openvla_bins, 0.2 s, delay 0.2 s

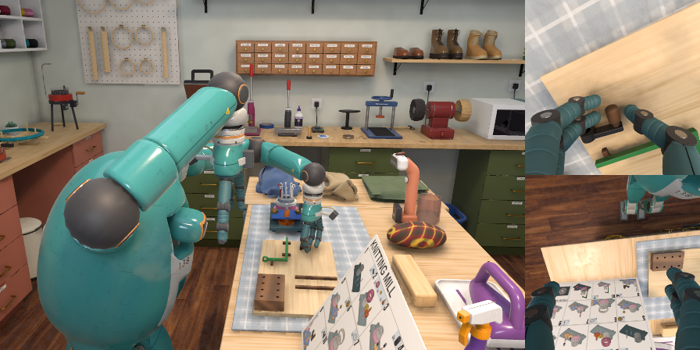R -62 81 804, 0 95 31, 10 -30 95, 126, tips 0 -75 146, 12 74 147, -12 74 147. L 152 222 1345, -1 95 30, -50 26 -83, 28, tips 0 23 145, 12 -22 147, -12 -22 147. Base. Camera 1540, 1 -95 -30

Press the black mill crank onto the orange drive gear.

128 128 128 128 128 128 255 128 128 128 128 128 128 128 128 128 128 131 129 128 128 128 56 128 128 128 128 128 128 128 128 128 128 128 128
